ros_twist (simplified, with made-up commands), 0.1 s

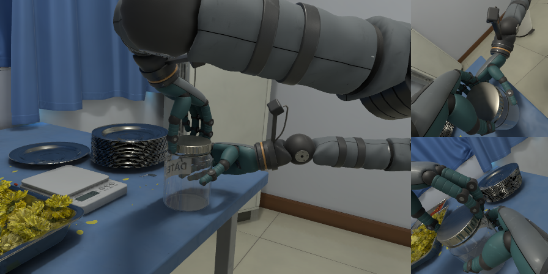R 402 337 68, -28 90 -35, 96 30 0, 87, tips 15 -3 125, 21 99 125, 4 99 126, -12 98 122, -28 96 106. L 401 347 130, 0 -1 -100, -56 83 -1, 79, tips 16 -1 125, 22 -95 125, 4 -95 125, -12 -88 121, -28 -91 109. Camera -251 512 316, 93 -28 -25, -28 -96 5

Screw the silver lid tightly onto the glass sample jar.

right_twist: {linear: {x: 0.005, y: -0.001, z: -0.002}, angular: {x: 0.00, y: 0.00, z: 0.00}}
right_gripper: {position: 0.072}
right_thumb: {thumb_x: 0.000, thumb_y: 0.000, thumb_z: 0.000}
right_index: {index_x: 0.000, index_y: 0.000, index_z: 0.000}
right_middle: {middle_x: 0.000, middle_y: 0.000, middle_z: 0.000}
right_ring: {ring_x: 0.000, ring_y: 0.000, ring_z: 0.000}
right_little: {little_x: 0.000, little_y: 0.000, little_z: 0.000}
left_twist: {linear: {x: 0.000, y: 0.004, z: -0.003}, angular: {x: 0.00, y: -0.01, z: -0.06}}
left_gripper: {position: 0.064}
left_thumb: {thumb_x: 0.000, thumb_y: 0.000, thumb_z: 0.000}
left_index: {index_x: 0.000, index_y: 0.000, index_z: 0.000}
left_middle: {middle_x: 0.000, middle_y: 0.000, middle_z: 0.000}
left_ring: {ring_x: 0.000, ring_y: 0.000, ring_z: 0.000}
left_little: {little_x: 0.000, little_y: 0.000, little_z: 0.000}
